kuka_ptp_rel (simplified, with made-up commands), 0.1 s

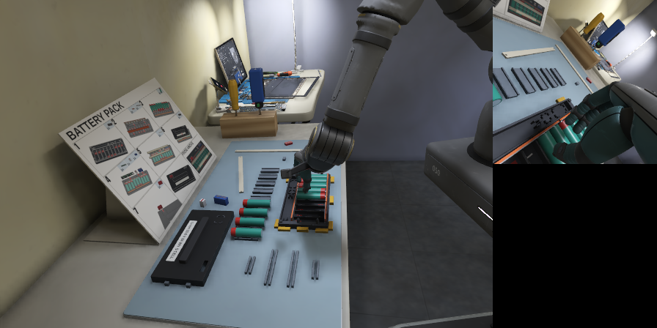R joints 10 38 14 118 101 -61 -28, 434 -127 60, 4 -23 -97, 6 -97 23, 23, tips 12 21 104, 17 57 105, 3 56 105. Torso joints 534. Base. Camera 554 582 481, 0 -89 -45, -99 6 -12

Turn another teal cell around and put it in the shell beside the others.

PTP_REL {A1 1.06, A2 -1.77, A3 -1.43, A4 2.94, A5 -10.51, A6 5.11, A7 1.14}
GRIP(23.4)
